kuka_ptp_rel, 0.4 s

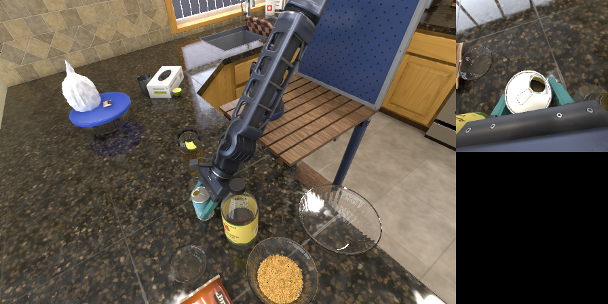R joints -78 34 -45 119 -41 8 -93, 733 310 962, 65 -3 -76, -5 -100 0, 64. Camera 826 694 1543, -35 -63 -70, -83 55 -8

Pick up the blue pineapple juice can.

PTP_REL {A1 0.11, A2 -0.37, A3 0.18, A4 -0.07, A5 -0.06, A6 0.37, A7 -0.19}
GRIP(43.7)
